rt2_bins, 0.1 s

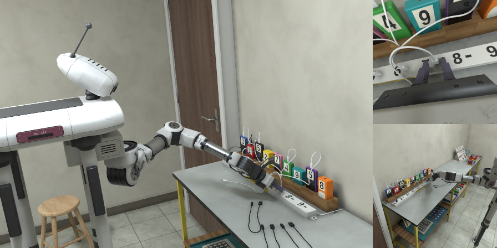R 929 -10 54, 74 0 -67, 1 -100 0, 30. Base. Camera 29 -1390 822, 32 91 -26, 93 -35 -10

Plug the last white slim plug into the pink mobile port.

0 119 129 137 128 129 127 186 128 128 128
